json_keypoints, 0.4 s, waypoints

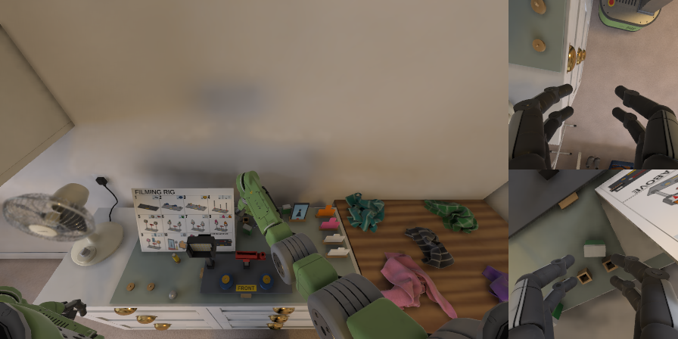R 589 21 105, 0 0 -100, 47 88 0, 50, tips 18 -33 147, 18 32 146, -18 33 147, -18 -33 146. L 195 550 142, 0 0 -100, -99 -16 0, 59, tips 18 38 146, 18 -37 147, -18 -37 147, -18 37 147. Base. Camera 115 2 886, 72 0 -70, 0 -100 0
{"right": {"points": [588.5, 21.3, 225.4, 572.3, -9.2, 105.3, 605.3, 52.1, 105.5], "thumb": [18.3, -33.2, 146.9], "index": [18.4, 32.4, 146.5], "middle": [-18.4, 32.9, 146.7], "ring": [-18.4, -32.5, 146.4]}, "left": {"points": [195.2, 550.3, 262.1, 156.4, 543.3, 142.1, 233.9, 556.2, 142.0], "thumb": [17.9, 37.7, 146.4], "index": [18.4, -36.8, 146.6], "middle": [-18.4, -37.4, 146.6], "ring": [-18.4, 37.5, 146.8]}, "base": [0.0, 0.0, 0.000]}

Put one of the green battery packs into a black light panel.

{"right": {"points": [592.2, 23.9, 184.9, 576.9, -5.0, 64.8, 608.0, 53.0, 65.0], "thumb": [18.3, -30.2, 146.9], "index": [18.4, 29.4, 146.5], "middle": [-18.4, 29.9, 146.7], "ring": [-18.4, -29.5, 146.4]}, "left": {"points": [195.1, 550.2, 262.1, 155.9, 543.1, 142.2, 234.1, 556.1, 142.0], "thumb": [17.9, 37.6, 146.4], "index": [18.4, -37.2, 146.7], "middle": [-18.4, -37.5, 146.6], "ring": [-18.4, 37.7, 146.6]}, "base": [-0.1, 0.0, 0.000]}
